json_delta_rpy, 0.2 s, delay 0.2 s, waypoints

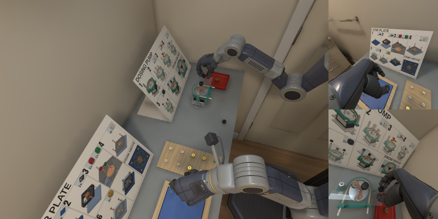R 569 -260 932, 0 0 -100, 95 -32 0, 22, tips 15 28 125, 24 65 126, 6 65 126, -10 40 64, -21 39 57. L 497 284 1018, 37 -31 -88, -64 -77 0, 15, tips 15 -26 124, 15 -68 125, 6 -43 74, -10 -40 66, -21 -39 59. Base. Camera 422 451 1635, 30 -51 -81, -92 -38 -9

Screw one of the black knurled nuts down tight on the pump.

{"right": {"position": {"x": 1.6, "y": -1.4, "z": 0.1}, "rotation": {"roll": 0.1, "pitch": 0.1, "yaw": 48.7}, "grip": 0.24, "thumb": {"thumb_x": 0.1, "thumb_y": -0.5, "thumb_z": 0.0}, "index": {"index_x": -0.1, "index_y": -0.6, "index_z": -0.1}, "middle": {"middle_x": 0.0, "middle_y": -0.2, "middle_z": -0.1}, "ring": {"ring_x": 0.0, "ring_y": -0.2, "ring_z": 1.7}, "little": {"little_x": 0.4, "little_y": 0.0, "little_z": 0.3}}, "left": {"position": {"x": 0.3, "y": 0.4, "z": -0.2}, "thumb": {"thumb_x": -0.2, "thumb_y": 0.2, "thumb_z": 0.0}, "index": {"index_x": -0.2, "index_y": 1.3, "index_z": -0.1}, "middle": {"middle_x": -0.1, "middle_y": -0.2, "middle_z": 0.3}, "ring": {"ring_x": -0.1, "ring_y": 0.0, "ring_z": -0.1}, "little": {"little_x": -0.4, "little_y": 0.2, "little_z": 0.1}}, "base": {"forward": 0.1, "left": 0.0, "turn_left": 0.0}}
